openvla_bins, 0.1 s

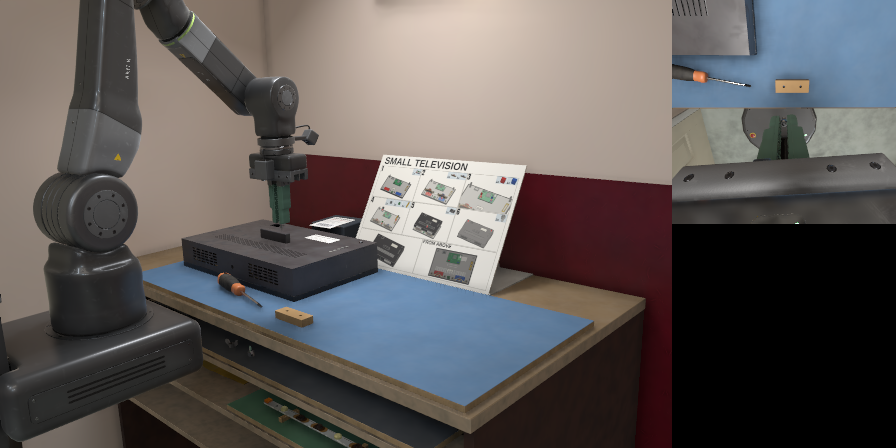R -105 -14 1237, 4 97 22, 76 11 -64, 7. Base. Camera 482, -4 -97 -23

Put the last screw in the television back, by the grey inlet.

129 128 127 128 128 128 0 128 132 128
